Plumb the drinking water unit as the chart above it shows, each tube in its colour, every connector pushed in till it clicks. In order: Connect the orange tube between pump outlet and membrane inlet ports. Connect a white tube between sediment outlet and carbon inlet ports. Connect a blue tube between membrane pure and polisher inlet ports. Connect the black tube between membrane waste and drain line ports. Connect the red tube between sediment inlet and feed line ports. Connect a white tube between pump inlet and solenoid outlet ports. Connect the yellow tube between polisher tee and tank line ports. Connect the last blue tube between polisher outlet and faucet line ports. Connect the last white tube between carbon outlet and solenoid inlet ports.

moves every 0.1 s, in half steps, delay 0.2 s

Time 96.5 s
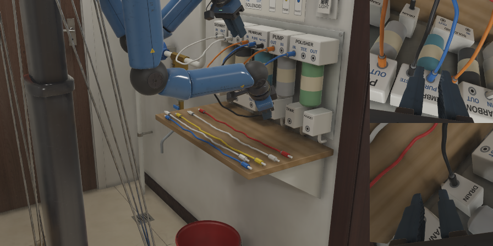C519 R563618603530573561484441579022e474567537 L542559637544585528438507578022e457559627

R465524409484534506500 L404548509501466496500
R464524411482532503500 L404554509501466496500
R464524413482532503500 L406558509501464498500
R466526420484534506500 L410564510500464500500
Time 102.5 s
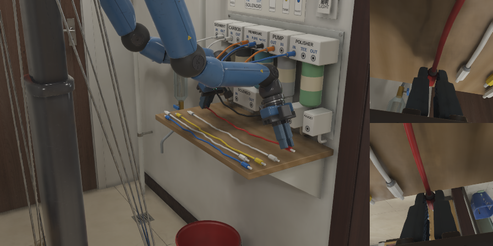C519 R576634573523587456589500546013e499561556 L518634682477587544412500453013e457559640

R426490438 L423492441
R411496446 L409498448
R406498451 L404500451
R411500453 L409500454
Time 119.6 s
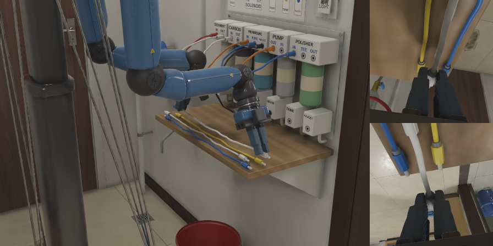C519 R550630552524587456588500548013e472567536 L491630661477587544412500453013e428567631

hold
hold
hold
hold
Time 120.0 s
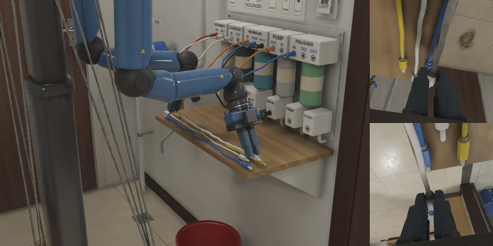C519 R545630549524587456588500548013e465567532 L486630658476587544412500452013e421567631

hold
R499480502500494500500 L502498499499506498500
R501462504502486501500 L509500496499516496500
R500442506502476499500 L515502492498524493500
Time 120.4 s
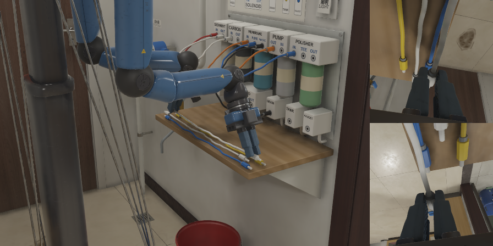C519 R545630549524587456588500548013e465567532 L486630658477587544412500453013e421567631

R500428508502470499500 L522500489498530491500
R499424512502468501500 L528498487499534489500
R498426516502466501500 L531498484497534489500
R497430524502466499500 L536498481496534491500
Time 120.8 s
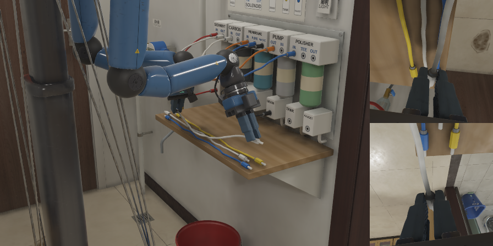C519 R545616551532587463577498564013e460566529 L490630656490588546405505471013e418567631

R498434529502466499500 L541500480498536491500
R497438532502466501500 L541500478499536489500
R496438538502466501500 L541498480497534489500
R495438542502466499500 L538496482497534489500
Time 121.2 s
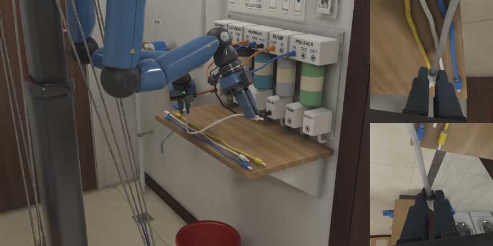C519 R545601557541588475557497582013e457565526 L499630652509589545401511497013e415567631

R495440546502466499500 L538496482499534489500
R499444549502466499500 L536496483499534489500
R502444554502466501500 L535494485497536489500
R503448557502466501500 L535494485499536489500
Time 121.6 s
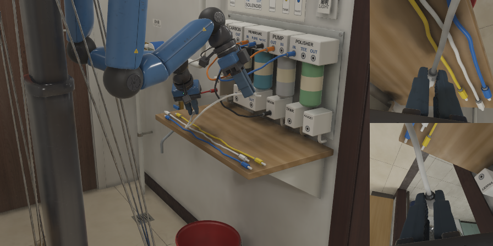C519 R544588566547588488534495594013e459566525 L507630648527588539404519522013e413567631

R504450561502466501500 L535494485499534489500
R507452564502466499500 L537494487499534489500
R510456567502466499500 L537494487499534487500
R516464569502466501500 L541494486499534489500
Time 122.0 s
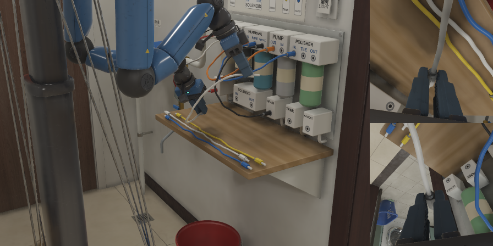C519 R544578577548588499512494599013e466567530 L514629645541586530414526544013e411567631

R521470568502466501500 L545492488498534491500
R527478566502464499500 L555488490498534493500
R532486565502464499500 L558488491499534496500
R537492560502466499500 L564488495501534498500
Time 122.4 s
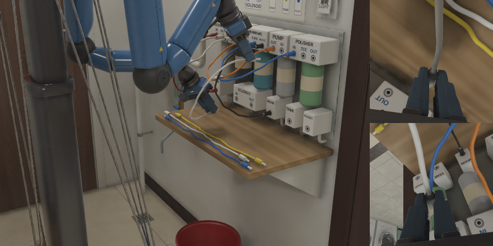C519 R548569594546587515483493598013e476567540 L525627642555582515433533566013e412567631

R542498557502468499500 L565490499500530500500
R544500550502474499500 L563490505500524500500
R543502541502482501500 L556492509499518502500
R536500529500490500500 L542494512499510502500
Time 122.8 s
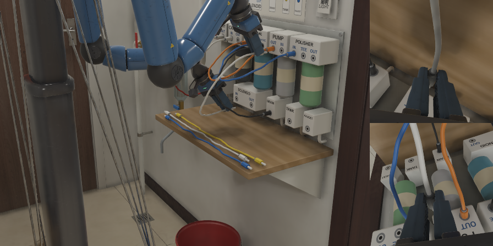C519 R557568607542587527458492591013e484566548 L539625641558581501450534580013e424567631

R524498517 L528498512
R511498507 L512498508
R502498501
hold
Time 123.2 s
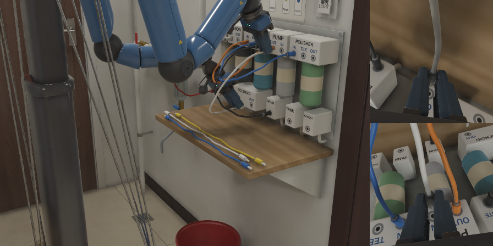C519 R564568613540587530453492588013e491564553 L547624643557582497455534583013e434566633

hold
hold
hold
L500502500
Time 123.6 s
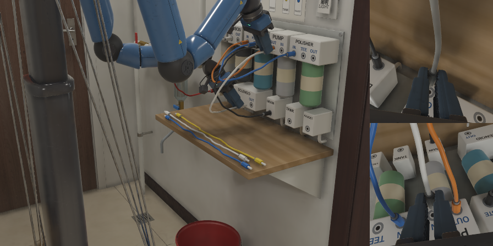C519 R564568613540586530453492588013e491564553 L547624644558582497455534583013e435566633

R500502500 L501502498
hold
hold
hold
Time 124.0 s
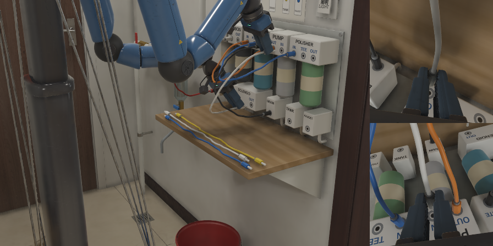C519 R564568613540587530453492588013e491564553 L547624644557582497455534583013e435566633

R511498499 L506500510
R519498499 L514502518501502498500
R515500500 L519502515
L520500512501500498500
L522498512
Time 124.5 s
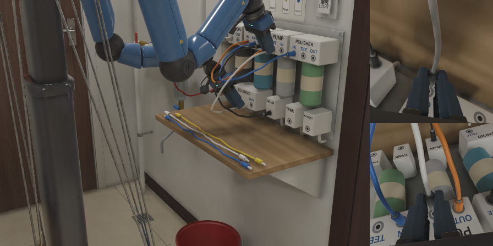C519 R566568613540587530453492588013e492563553 L549624646558581497456534583013e437566634

L522498512
L525496513502498499500
L531496517503498497500
L542492522504498495500
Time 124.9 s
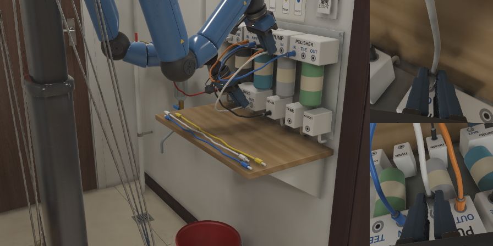C519 R567568613540587530453492588013e493563553 L553625648558581497456534583013e441565635

L545490525504498493500
L547490525
R511506507 L540490521
R520506512500500500500 L518494509502498492500
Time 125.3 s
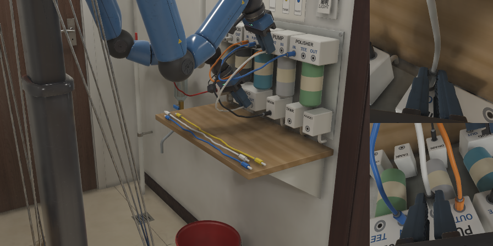C519 R565567612541586530453492588013e492563553 L555625649556583496456534583013e445563636

R525504513 L500496500501498496500
R525502513 L496498499
R522500512502500499500 L498498499501500498500
R522498512 L502498501501500498500
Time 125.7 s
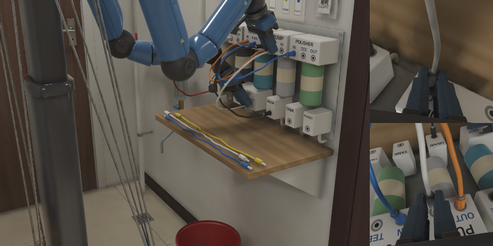C519 R569568614541586530453492588013e494563554 L556625649557582497456534583013e445564636

R531498517 L503500503
R540498521504500495500 L505500504
R542498522504500493500 L505502504
R542500522 L506502502500500500500
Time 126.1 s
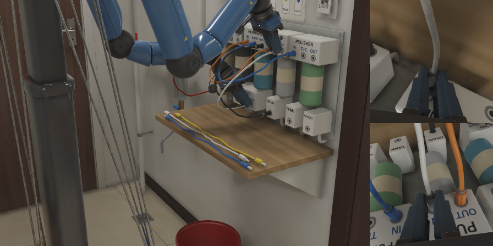C519 R572569616539587530453491588013e497562557 L556625649558581497456534583013e445564636

R533500517
R515502506504502495500 L498500499
R498500499501500496500 L495498496
R495500496501500498500 L493498496
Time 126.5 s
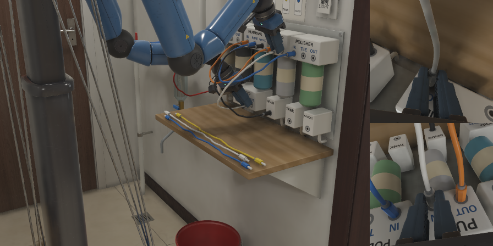C519 R573568616539587530452491588013e499561558 L556625649558581498456534583013e445564636

L494498498499502502500
R496500499
hold
hold
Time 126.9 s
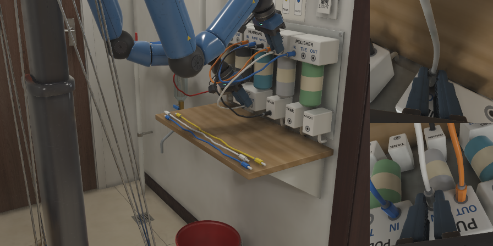C519 R573568616540587530453491588013e498561557 L556625649558581497456534583013e444564635

R498498499496500505500
R500498500495500509510
R500496500496500505507
R500496500499500502500
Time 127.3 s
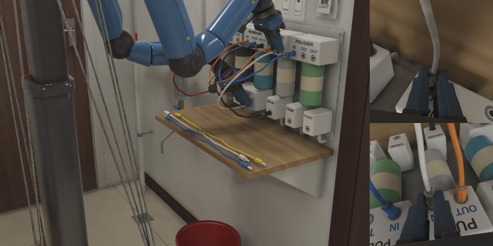C519 R573568616539587530453491588013e498561557 L556625649558581497456534583013e444564635

hold
hold
hold
hold
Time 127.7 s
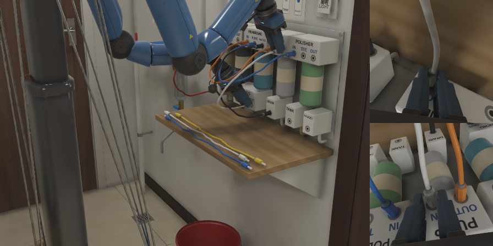C519 R573568616536589528453491588020e500560558 L556625649558581497456534583013e444564635

hold
hold
R496498499
R494496498
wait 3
R497500497501500496500
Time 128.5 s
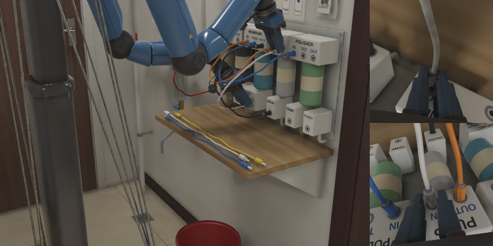C519 R573567616536589529453491588020e500560558 L556625649558581497456534583013e444564635

R495502496502500494500
R493502496504500495500
R493500496504502495500
hold
